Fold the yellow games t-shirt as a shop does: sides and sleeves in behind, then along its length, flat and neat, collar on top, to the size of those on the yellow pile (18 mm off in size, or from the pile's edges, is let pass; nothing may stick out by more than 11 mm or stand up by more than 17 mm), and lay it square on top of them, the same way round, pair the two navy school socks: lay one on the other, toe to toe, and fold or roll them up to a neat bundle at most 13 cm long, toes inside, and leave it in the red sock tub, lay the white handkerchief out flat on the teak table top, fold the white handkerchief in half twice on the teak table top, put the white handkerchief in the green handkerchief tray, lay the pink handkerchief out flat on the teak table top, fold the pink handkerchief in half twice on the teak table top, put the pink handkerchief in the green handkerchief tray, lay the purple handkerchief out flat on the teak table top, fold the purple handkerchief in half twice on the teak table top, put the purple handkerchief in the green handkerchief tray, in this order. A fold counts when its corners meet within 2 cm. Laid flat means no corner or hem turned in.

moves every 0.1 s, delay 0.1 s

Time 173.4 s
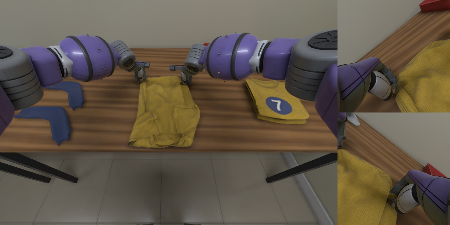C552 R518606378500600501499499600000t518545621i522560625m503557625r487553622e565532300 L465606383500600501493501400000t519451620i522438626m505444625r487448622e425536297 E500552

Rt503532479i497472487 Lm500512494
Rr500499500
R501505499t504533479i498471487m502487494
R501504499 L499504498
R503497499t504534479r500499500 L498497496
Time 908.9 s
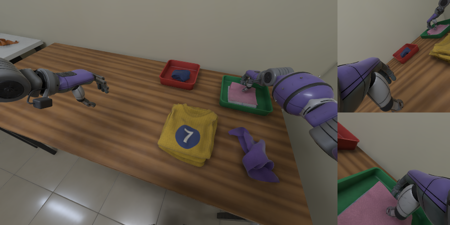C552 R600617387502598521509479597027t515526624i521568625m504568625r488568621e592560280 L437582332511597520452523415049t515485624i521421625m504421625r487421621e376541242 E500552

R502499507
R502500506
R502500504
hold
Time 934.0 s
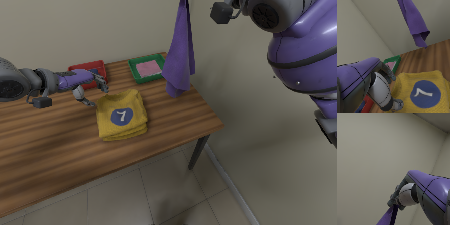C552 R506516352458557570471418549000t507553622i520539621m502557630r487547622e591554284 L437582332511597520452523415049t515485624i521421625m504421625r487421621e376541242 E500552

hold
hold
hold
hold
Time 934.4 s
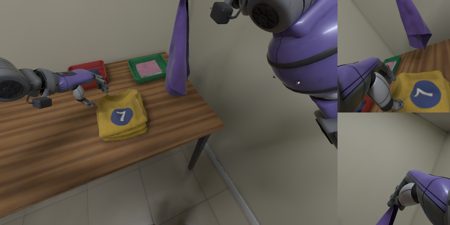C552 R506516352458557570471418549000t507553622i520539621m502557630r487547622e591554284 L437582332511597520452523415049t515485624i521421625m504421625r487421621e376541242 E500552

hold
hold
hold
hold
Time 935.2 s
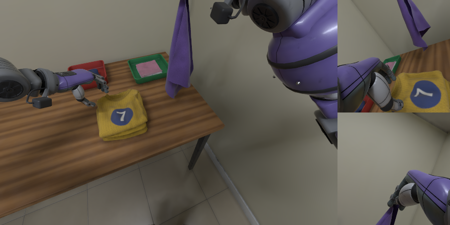C552 R506516352458557570471418549000t507553622i520539621m502557630r487547622e591554284 L437582332511597520452523415049t515485624i521421625m504421625r487421621e376541242 E500552

hold
hold
hold
hold
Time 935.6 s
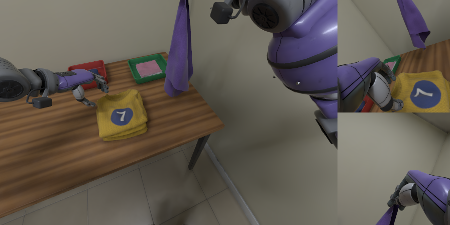C552 R506516352458557570471418549000t507553622i520539621m502557630r487547622e591554284 L437582332511597520452523415049t515485624i521421625m504421625r487421621e376541242 E500552

hold
hold
hold
hold
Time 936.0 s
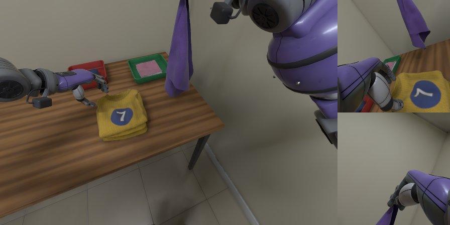C552 R506516352458557570471418549000t507553622i520539621m502557630r487547622e591554284 L437582332511597520452523415049t515485624i521421625m504421625r487421621e376541242 E500552

hold
hold
hold
hold
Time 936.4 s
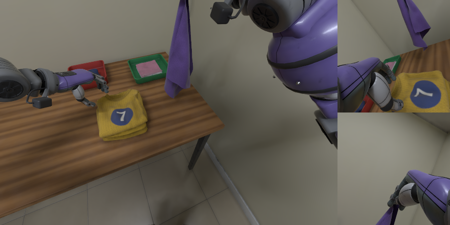C552 R506516352458557570471418549000t507553622i520539621m502557630r487547622e591554284 L437582332511597520452523415049t515485624i521421625m504421625r487421621e376541242 E500552

hold
hold
hold
hold
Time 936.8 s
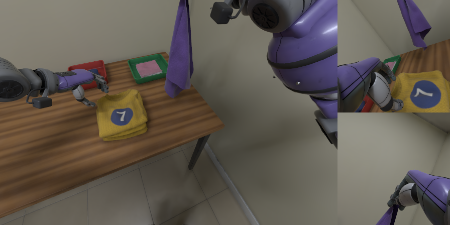C552 R506516352458557570471418549000t507553622i520539621m502557630r487547622e591554284 L437582332511597520452523415049t515485624i521421625m504421625r487421621e376541242 E500552

hold
hold
hold
hold
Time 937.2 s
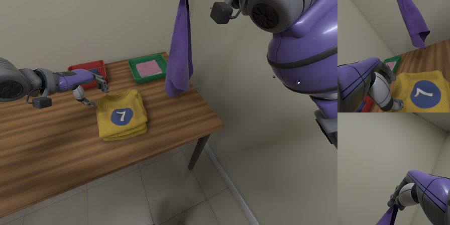C552 R506516352458557570471418549000t507553622i520539621m502557630r487547622e591554284 L437582332511597520452523415049t515485624i521421625m504421625r487421621e376541242 E500552

hold
hold
hold
hold
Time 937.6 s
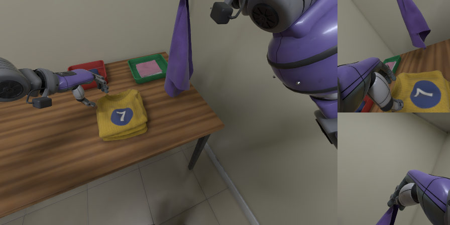C552 R506516352458557570471418549000t507553622i520539621m502557630r487547622e591554284 L437582332511597520452523415049t515485624i521421625m504421625r487421621e376541242 E500552

hold
hold
hold
hold
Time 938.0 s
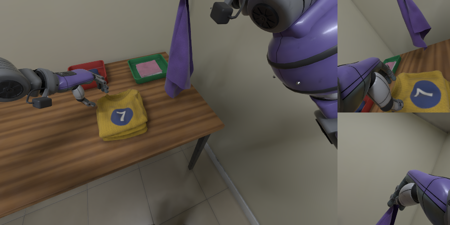C552 R506516352458557570471418549000t507553622i520539621m502557630r487547622e591554284 L437582332511597520452523415049t515485624i521421625m504421625r487421621e376541242 E500552

hold
R501499500500498500500
R501498499500496500500
R502497499500495500500
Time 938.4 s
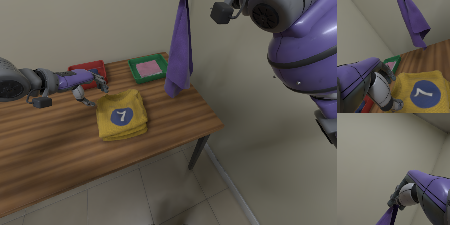C552 R507516352457557570470418549000t507553622i520539621m502557630r487547622e591554284 L437582332511597520452523415049t515485624i521421625m504421625r487421621e376541242 E500552

R502497499500494499500
R503497499499492499500e512488495
R503496499499491500500
R503495499500491500500
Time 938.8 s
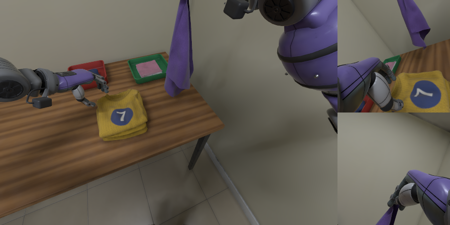C552 R507515351451558565465419546000t507553622i520539621m502557630r487547622e595550283 L437582332511597520452523415049t515485624i521421625m504421625r487421621e376541242 E500552

R503495499500490500500
R503494499499489499500
R504494499499489499500
R504494499500489500500
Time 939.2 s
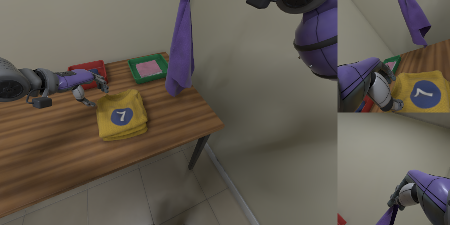C552 R508513350443559557458419541000t508553621i520539621m502557630r487547622e599545280 L437582332511597520452523415049t515485624i521421625m504421625r487421621e376541242 E500552

R504495499500489500500
R504494499499488499500
R504494499499488499500
R503494498500488500500
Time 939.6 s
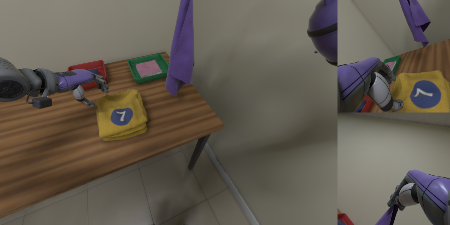C552 R510510350435560547451420534000t508553621i520539621m502557630r487547622e601541280 L437582332511597520452523415049t515485624i521421625m504421625r487421621e376541242 E500552

R503495498499488500500m504475486
R502495499499489499500e491499508
R502495499500490499500
R502495499500491499500
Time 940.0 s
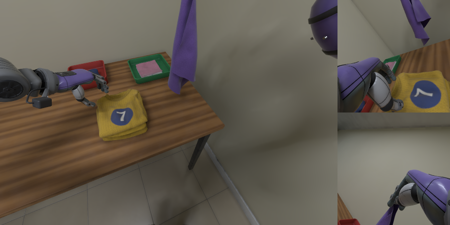C552 R511508349428561534445420526000t508553621i520539621m502557630r487547622e598542283 L437582332511597520452523415049t515485624i521421625m504421625r487421621e376541242 E500552

R503496499499491500500
R502496499499492500500
R502497499500493500500
R501496500500494499500
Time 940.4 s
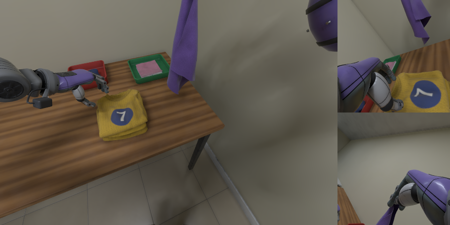C552 R511506348425561524442421519000t508553621i520539621m502557630r487547622e594542286 L437582332511597520452523415049t515485624i521421625m504421625r487421621e376541242 E500552

R501497500500495499500
hold
hold
hold
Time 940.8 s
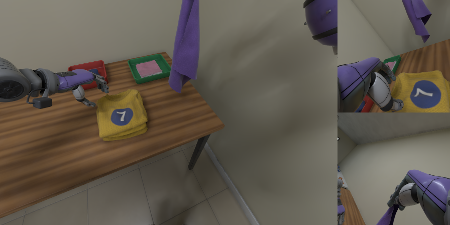C552 R512505347424562519440421515000t508553621i520539621m502557630r487547622e592541288 L437582332511597520452523415049t515485624i521421625m504421625r487421621e376541242 E500552

hold
hold
hold
hold
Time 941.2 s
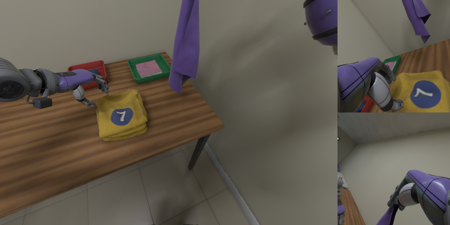C552 R512505347424562519440421515000t508553621i520539621m502557630r487547622e592541288 L437582332511597520452523415049t515485624i521421625m504421625r487421621e376541242 E500552

hold
hold
hold
B500502501
B499506503
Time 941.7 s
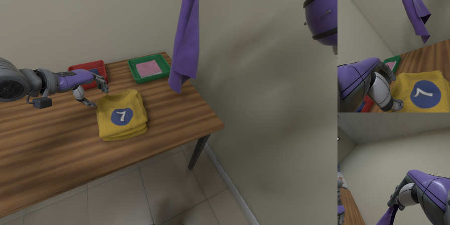C552 R512505347424562519440421515000t508553621i520539621m502557630r487547622e592541288 L437582332511597520452523415049t515485624i521421625m504421625r487421621e376541242 E500552

B497509505
B496511506
B496514506
B496517508
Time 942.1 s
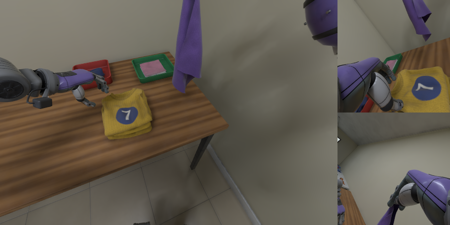C552 R512505347424562519440421515000t508553621i520539621m502557630r487547622e593541288 L437582332511597520452523415049t515485624i521421625m504421625r487421621e376541242 E500552

R499500500 B495520509
B494522511
B493524511
B492526512
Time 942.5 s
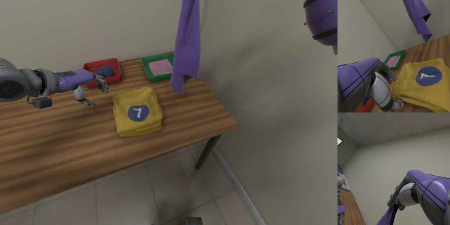C552 R512505347424562519440421515000t508554621i520539621m502557630r487547622e593541288 L437582332511597520452523415049t515485624i521421625m504421625r487421621e377541243 E500552

B491529514
B491531515
B491532516
B490533516
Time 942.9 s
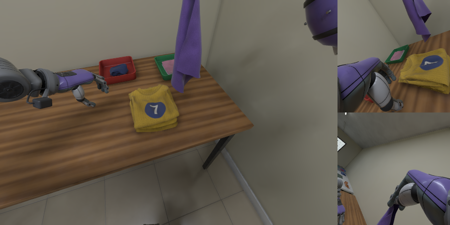C552 R512505347424562519440421515000t508554621i520539621m502557630r487547622e594541288 L437582332511597520452523415049t515485624i521421625m504421625r487421621e378541243 E500552

B490535517
B489537518
B489539519
B489540519
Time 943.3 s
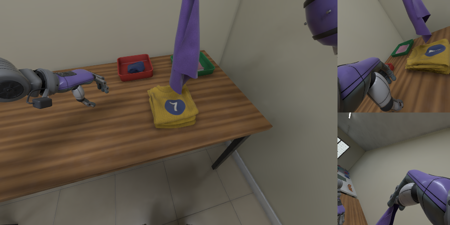C552 R512505347424562519440421515000t508554621i520538621m502558630r487547622e594541287 L437582332511597520452522415049t515485624i521421625m504421625r487421621e378541243 E500552

B489539518
B488540519
B488540519
B488540520
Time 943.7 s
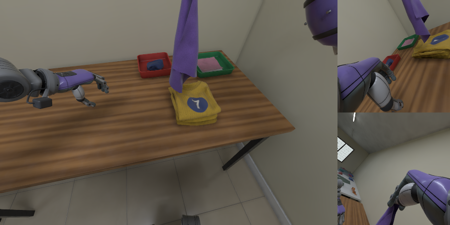C552 R512505347424562519440421515000t508554621i520538621m502558630r487547622e594541287 L437582332511597520452522415049t515485624i521421625m504421625r487421621e378541243 E500552

B488539519
B488539519
B489539519
B489539519
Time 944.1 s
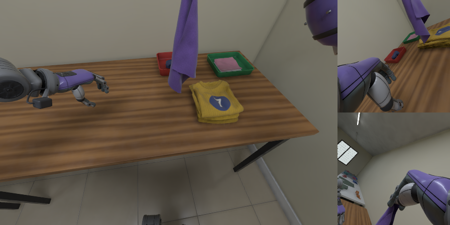C552 R512505347424562519440421515000t508554621i520538621m502558630r487547622e594541287 L437582332511597520452523415049t515485624i521421625m504421625r487421621e378541243 E500552

B489538518
B489537517
B490535516
B490533516
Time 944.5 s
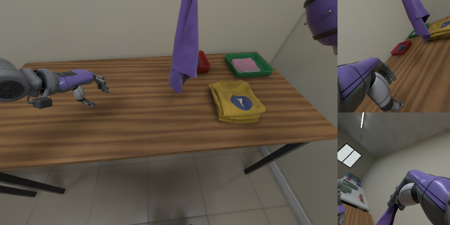C552 R512505347424562519440421515000t508554621i520538621m502558630r487547622e594541288 L437582332511597520452523415049t515485624i521421625m504421625r487421621e378541243 E500552

B491532516
B491530515
B492528513
B493526512
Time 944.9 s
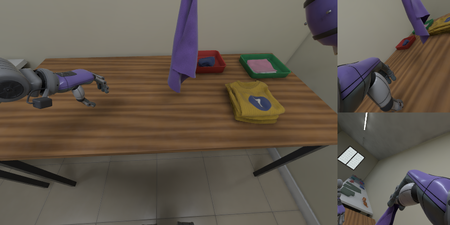C552 R512505347424562519440421515000t508554621i520538621m501558630r487547622e594541288 L437582332511597520452523415049t515485624i521421625m504421625r487421621e378541243 E500552

B493524511
B494521510
B495518509
B496516508
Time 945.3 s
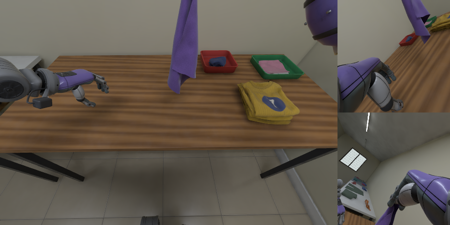C552 R512505347424562519440421515000t508554621i520538621m501558630r487547622e593541288 L437582332511597520452523415049t515485624i521421625m504421625r487421621e377541243 E500552

B496514507
B497510505
B498507503
B499505502
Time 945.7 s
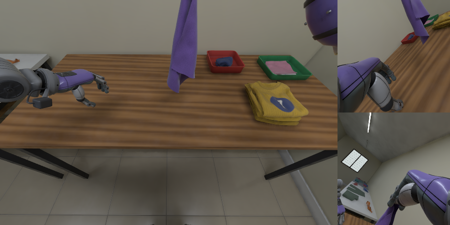C552 R512505347424562519440421515000t508554621i520538621m501558630r487547622e593541288 L437582332511597520452523415049t515485624i521421625m504421625r487421621e376541242 E500552

hold
hold
hold
hold
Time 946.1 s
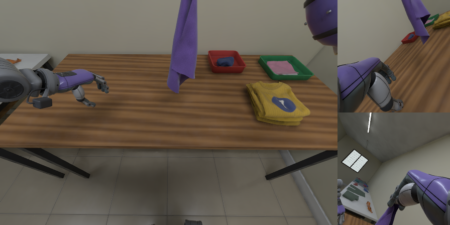C552 R512505347424562519440421515000t508554621i520538621m501558630r487547622e592541288 L437582332511597520452523415049t515485624i521421625m504421625r487421621e376541242 E500552

hold
hold
hold
hold
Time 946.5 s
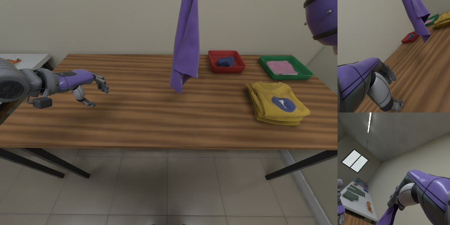C552 R512505347424562519440421515000t508554621i520538621m501558630r487547622e592541288 L437582332511597520452523415049t515485624i521421625m504421625r487421621e376541242 E500552

hold
hold
hold
hold
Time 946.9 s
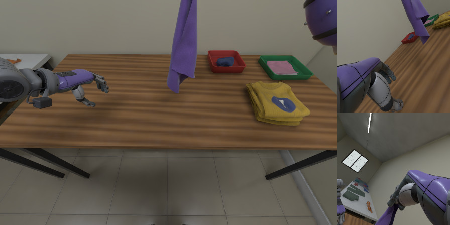C552 R512505347424562519440421515000t508554621i520538621m501558630r487547622e592541288 L437582332511597520452523415049t515485624i521421625m504421625r487421621e376541242 E500552

hold
hold
hold
hold
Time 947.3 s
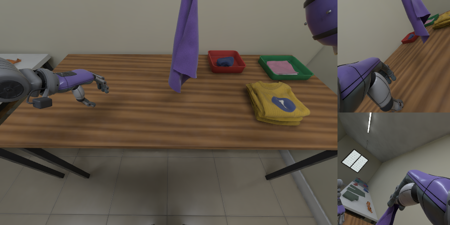C552 R512505347424562519440421515000t508554621i520538621m501558630r487547622e592541288 L437582332511597520452523415049t515485624i521421625m504421625r487421621e376541242 E500552

hold
hold
hold
hold
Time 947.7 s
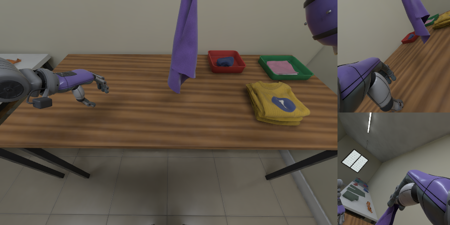C552 R512505347424562519440421515000t508554621i520538621m501558630r487547622e592541288 L437582332511597520452523415049t515485624i521421625m504421625r487421621e376541242 E500552

hold
hold
hold
hold
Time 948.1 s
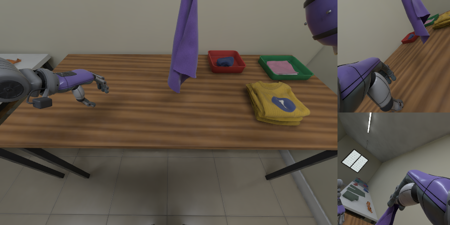C552 R512505347424562519440421515000t508554621i520538621m501558630r487547622e592541288 L437582332511597520452523415049t515485624i521421625m504421625r487421621e376541242 E500552

hold
hold
hold
hold
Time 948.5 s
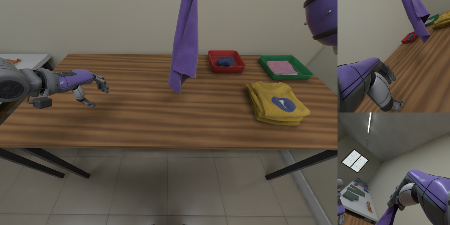C552 R512505347424562519440421515000t508554621i520538621m501558630r487547622e592541288 L437582332511597520452523415049t515485624i521421625m504421625r487421621e376541242 E500552

hold
hold
hold
L502499500499499498500
L504497500497499495500
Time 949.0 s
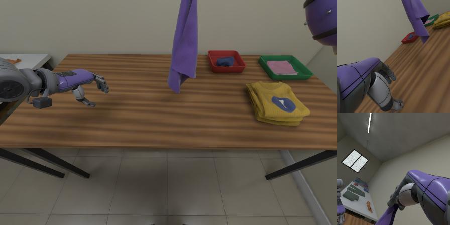C552 R512505347424562519440421515000t508554621i520538621m501558630r487547622e592541288 L437582332511597520452523415049t515485624i521421625m504421625r487421621e376541242 E500552

L505496501496499493500
L506496501495498492500
L508496500495497491500
L508496500494497491500t500499500r500501500
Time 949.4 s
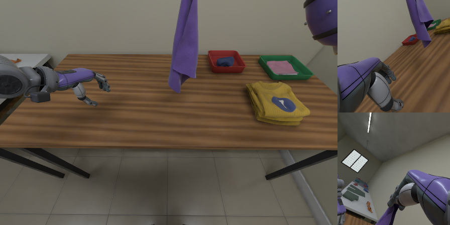C552 R512505347424562519440421515000t508554621i520538621m501558630r487547622e592541288 L440581332519597515456522413049t515485624i521421625m504421625r487421621e376541243 E500552

L509496501494498490500i500501500m500501500
L511495501493497489500
L512495501493497487500
L512495501492497487500t500499500r500501500
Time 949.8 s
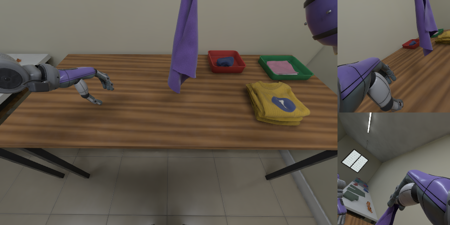C552 R512505347424562519440421515000t508554621i520538621m501558630r487547622e592541288 L444579332533594507463520409048t515485624i521422625m504422625r487421621e377543245 E500552

L513495501492496486500m500501500
L515496501492496486500
L516497500491496485500t500495500i500503500m500502500
L516497501491496485500t500499500i500501500m500501500r500501500
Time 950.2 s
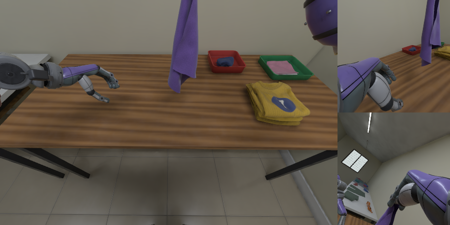C552 R512505347424562519440421515000t508554621i520538621m501558630r487547622e592541288 L451577332552586498472515405047t515484624i521422625m504422625r487422621e378546247 E500552

L516497501492496485500t500496500i500503500m500502500
L517497500493496485500t500501500i499500500m501500500
L518497500495496484500i499500500m500499500
L519498500496496484500i500499500m500499500
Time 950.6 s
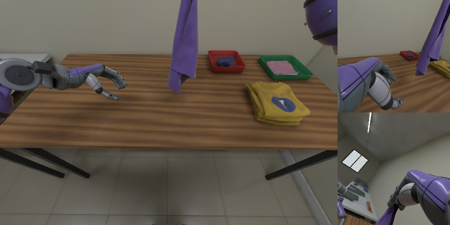C552 R512505347424562519440421515000t508554621i520538621m501558630r487547622e592541288 L458575332569571492480509402042t515481624i521424625m504424625r487423621e380550249 E500552

L520499500496496484500
L519499500497496484500m500501500
L519499500497496485500
L519499500497496486500r500501500e505511502
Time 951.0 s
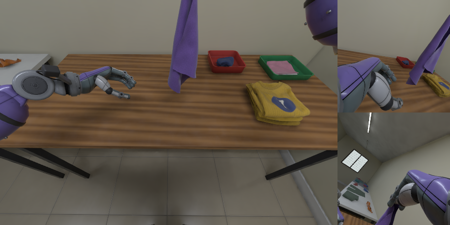C552 R512505347424562519440421515000t508554621i520538621m501558630r487547622e592541288 L467573332585553493488507401044t515482624i521424625m504423625r487423621e381555249 E500552

L519500500497497486500i500501500e506511503
L518500500497497487500
L517500500497497488500
L516501500497497489500
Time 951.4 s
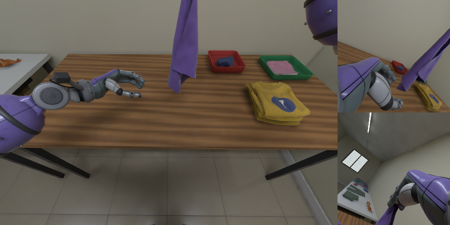C552 R512505347424562519440421515000t508554621i520538621m501558630r487547622e592541288 L475572332594534496494504400043t515482624i521424625m504424625r487424621e384560250 E500552

L514500500498497490500
L513500500498498491500
L511500500498498492500
L509501500499498494500
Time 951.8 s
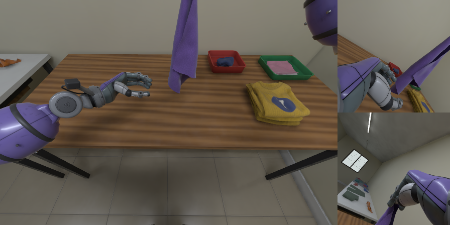C552 R512505347424562519440421515000t508554621i520538621m501558630r487547622e592541288 L482572332598520498498501400043t515482624i521424625m504424625r487424621e387565251 E500552

L506501500499499497500
hold
hold
hold
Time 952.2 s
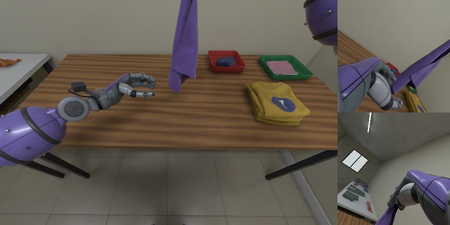C552 R512505347424562519440421515000t508554621i520538621m501558630r487547622e592541288 L485572332599514500500500400043t515482624i521424625m504424625r487424621e388567252 E500552

L506500499
L514500498e504500508
L519499498501501499500e509509507
L520500499e514518505
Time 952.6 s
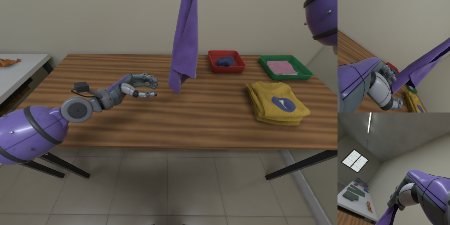C552 R512505347424562519440421515000t508554621i520538621m501558630r487547622e592541288 L487572332599514500500500400043t515482624i521424625m504424625r487424621e389566253 E500552

L521500500500500500500e518523503
L522500501e521524503
L521500503e521522505
L520501504e521519506
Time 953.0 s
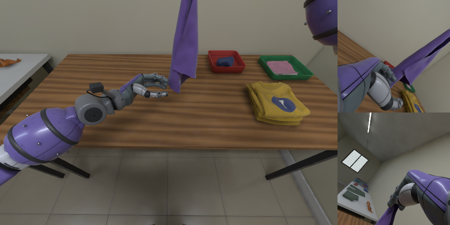C552 R512505347424562519440421515000t508554621i520538621m501558630r487547622e592541288 L496571332599514499499500400043t515482624i521424625m504424625r487424621e396575255 E500552

L518499507e520514508
L517498509e518510510
L514499510e515506511
L510499511
